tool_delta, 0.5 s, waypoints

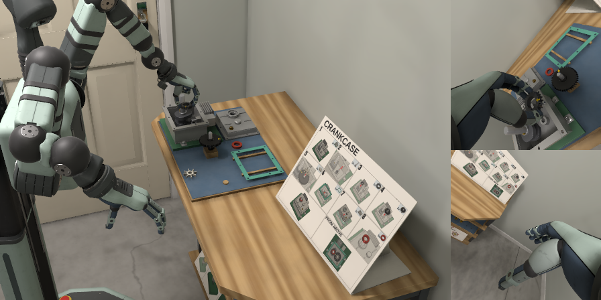R -177 785 845, 0 100 0, 100 0 6, 81, tips 13 -10 103, 18 89 104, 3 90 105, -11 90 102. L -129 1000 1646, 0 100 -1, -93 -1 -37, 32, tips 13 -16 104, 20 -61 105, 5 -61 105, -9 -36 47. Base. Camera 1190, 0 58 81, 100 0 0

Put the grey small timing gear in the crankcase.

R501500500 L386477505500500455485t501489498i499506499m500506499r500500500 B500500500
